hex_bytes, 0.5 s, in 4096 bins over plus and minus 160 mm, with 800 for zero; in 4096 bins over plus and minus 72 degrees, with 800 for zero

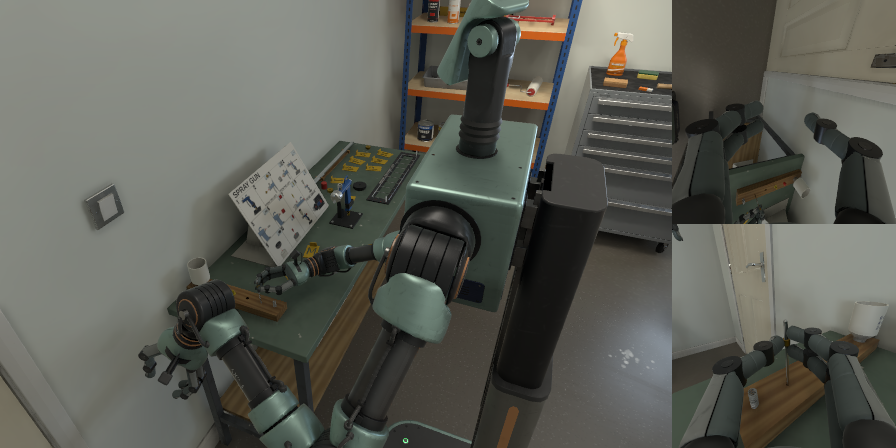R -248 887 975, -87 0 -50, -49 -5 87, 2, tips 0 -8 145, 12 11 146, -12 11 146. L -346 716 532, -50 86 4, -84 -50 21, 45, tips 0 32 145, 12 -31 146, -12 -31 146. Base. Camera 979, -2 57 82, 100 3 0

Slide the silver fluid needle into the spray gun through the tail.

8B180A7FC800800800FF7800800800800800800800800800800800800800800800A3E800800800800800800800800800800800800
